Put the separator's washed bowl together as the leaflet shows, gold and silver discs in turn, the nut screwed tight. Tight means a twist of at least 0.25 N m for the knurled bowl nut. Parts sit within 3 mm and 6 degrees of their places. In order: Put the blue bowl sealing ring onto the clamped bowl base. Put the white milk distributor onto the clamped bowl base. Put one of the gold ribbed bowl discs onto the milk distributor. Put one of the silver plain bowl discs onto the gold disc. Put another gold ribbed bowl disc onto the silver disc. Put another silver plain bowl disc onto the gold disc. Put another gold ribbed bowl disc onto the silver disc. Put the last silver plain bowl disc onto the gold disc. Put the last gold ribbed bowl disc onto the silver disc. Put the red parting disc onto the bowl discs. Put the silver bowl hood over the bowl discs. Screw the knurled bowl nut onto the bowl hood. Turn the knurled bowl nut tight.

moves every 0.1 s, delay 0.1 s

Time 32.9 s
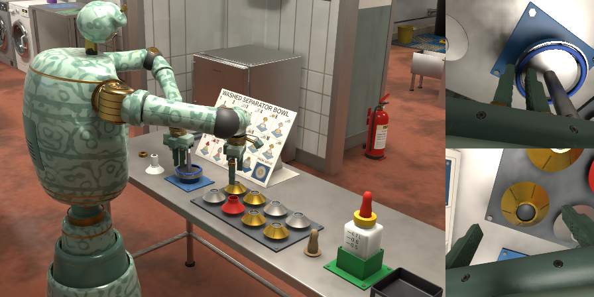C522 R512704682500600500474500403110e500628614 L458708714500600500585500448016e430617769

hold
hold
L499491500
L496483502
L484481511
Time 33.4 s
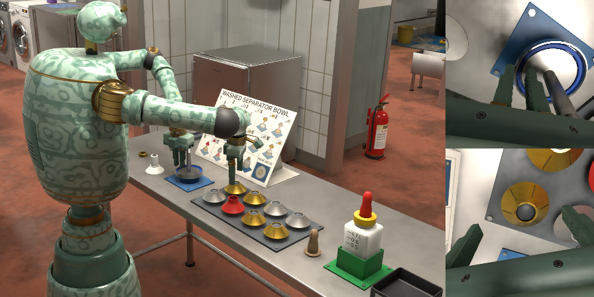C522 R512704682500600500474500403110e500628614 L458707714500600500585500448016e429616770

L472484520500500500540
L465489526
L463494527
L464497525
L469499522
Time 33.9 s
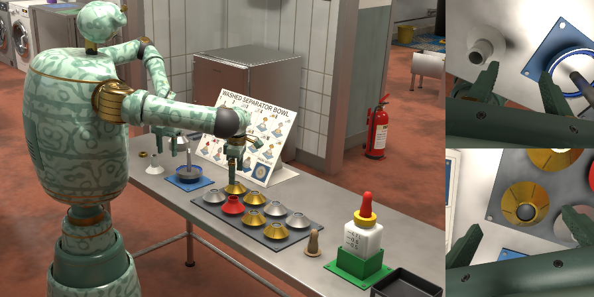C522 R512704682500600500474500403110e500628614 L444700724501600500585499448056e419609782

L477500517
L485500511
L492500505
hold
hold
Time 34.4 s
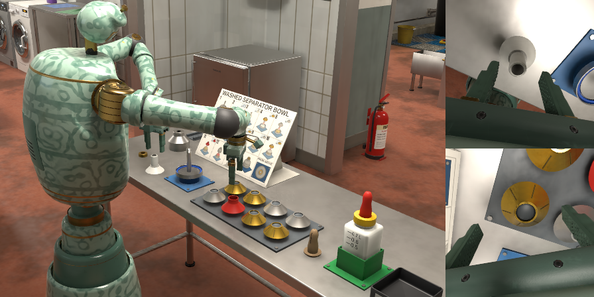C522 R512704682500600500474500403110e500628614 L433699732500600500585499448056e409608790

hold
L498514498
L496527497
L497528498
L499521499
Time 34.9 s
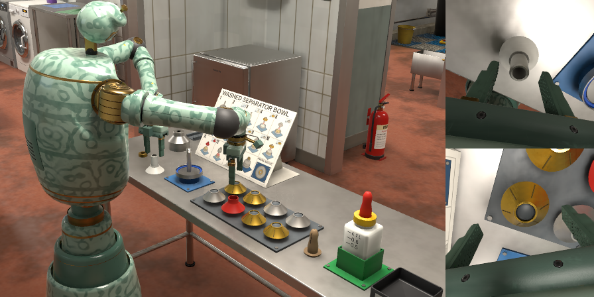C522 R512704682500600500474500403110e500628614 L432705731500600500585500448056e411613789

L499513500
L499505500
L500501500
hold
L500499500500501500460
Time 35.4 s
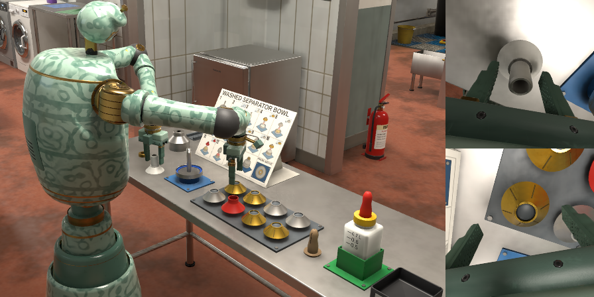C522 R512704682500600500474500403110e500628614 L432712731500600500585500448056e412618789

L499499500500501500460
L499500500500500500460
L500500500500499500490
L500498500500500500490
L500489499500500500490
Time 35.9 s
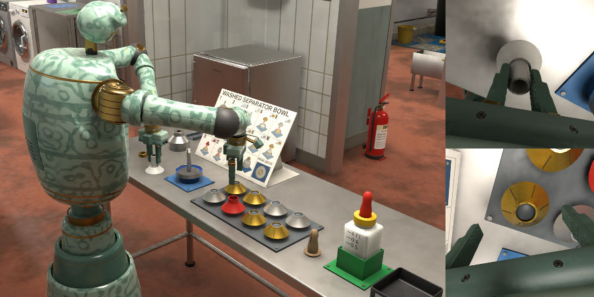C522 R512704682500600500474500403110e500628614 L432711731500600500585500448027e412618789

L500478499
L503464497
L507453495
L512450490
L519452485
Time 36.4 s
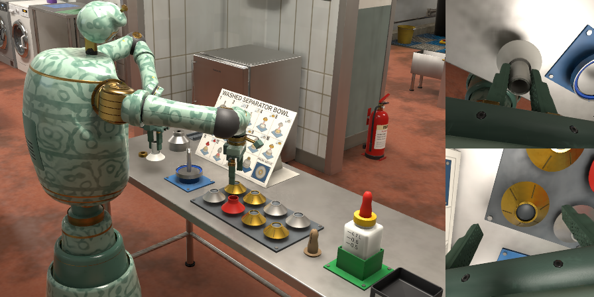C522 R512704682500600500474500403110e500628614 L435694730500600500585500448027e411606788

L527460481
L534467477
L539476473
L541484472e525499472
L540492472
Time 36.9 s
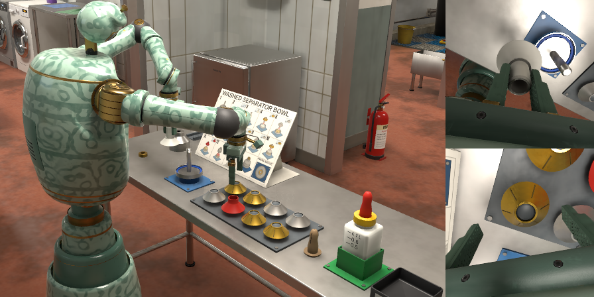C522 R512704682500600500474500403110e500628614 L452676718499600501585501448027e419591777

L537497475
L527499481
L517500488
L508500495
hold
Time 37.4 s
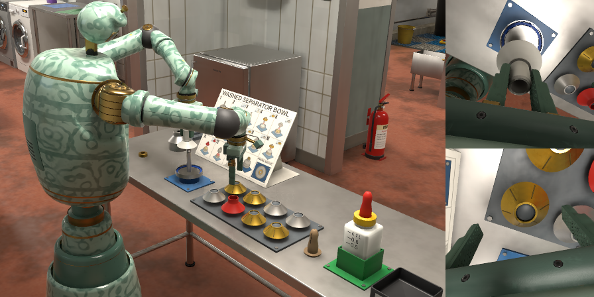C522 R512704682500600500474500403110e500628614 L467675707500600501585501448027e429594764

hold
hold
L501510502499500500500
L503520503
L502526503
L500528501
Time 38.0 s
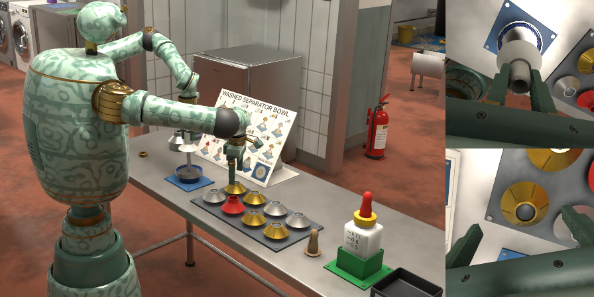C522 R512704682500600500474500403110e500628614 L468680708500600500585500448027e430598764

L500528500
L500528500
L500527500500500500500
L499525500
L500519500
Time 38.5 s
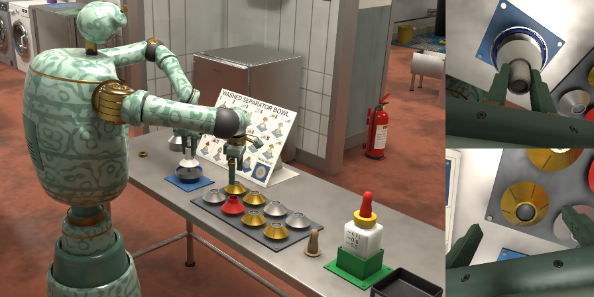C522 R512704682500600500474500403110e500628614 L468695708500600500585500448027e433608763

L500514500500500500523
L499507501
L499501500
hold
hold
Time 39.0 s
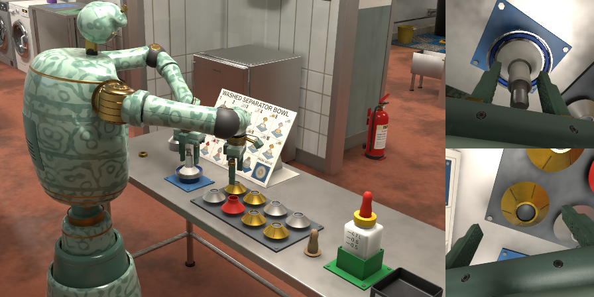C522 R512704682500600500474500403110e500628614 L468702708500600500585500448050e434612762

hold
R498512496500500500487 L500489501
R498524492 L503478505
R499526494500501500500 L513478520
R499521498 L521485536
R499513501 L517494549
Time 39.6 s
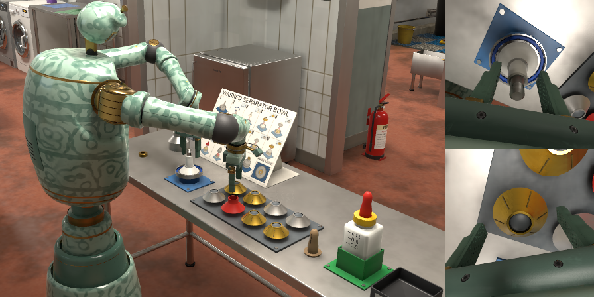C522 R512712680500600500474500404097e499633613 L471695712500600500585500448050e432608765

R500504500500500500460 L506500554500500500525
R499500500500500500460 L496502556
R499500500500500500490 L489501555
R499500500500500500490 L483501554501500500500
R500499499500500500490 L481501553
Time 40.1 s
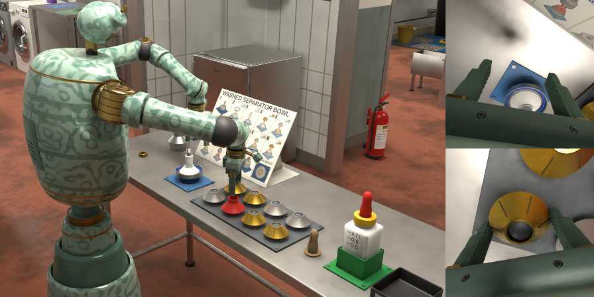C522 R512716680500600500474500404079e499635614 L473694740500600499585500447075e420610781

L479501553
L477501552
L477501552
R499498500 L477501551501500500500
R499488500 L478501549
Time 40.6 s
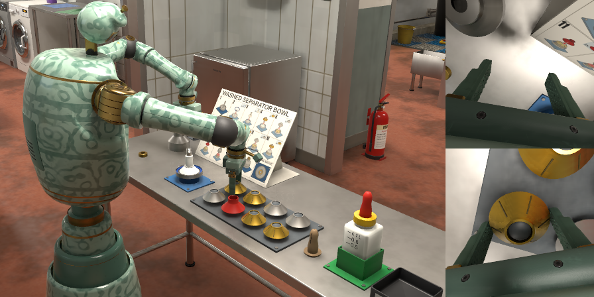C522 R512716680500600500474500404079e499635614 L462695769500600499585500447075e401611796

R498475501 L480500544
R493461504 L484500534
R486453508 L490500521
R477454514 L495500510
R468460520
